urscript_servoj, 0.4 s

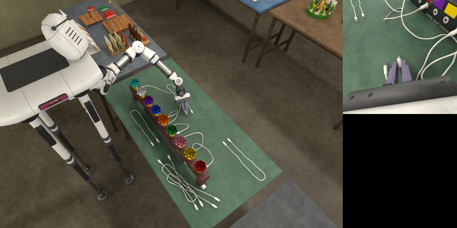R joints -23 99 124 94 23 33 86, 697 -293 840, -19 -68 -71, -96 28 -1, 10. Torso joints 680. Base. Camera 53 -1069 2248, 32 47 -82, 81 -58 -2
servoj([-0.4095, 1.7255, 2.1660, 1.6331, 0.4038, 0.5741, 1.5017])
rq_move(231)
set_torso([0.680])
set_base([0.000, 0.000, 0.0000])

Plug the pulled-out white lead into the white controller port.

servoj([-0.4162, 1.7635, 2.0702, 1.5812, 0.4344, 0.8752, 1.6364])
rq_move(255)
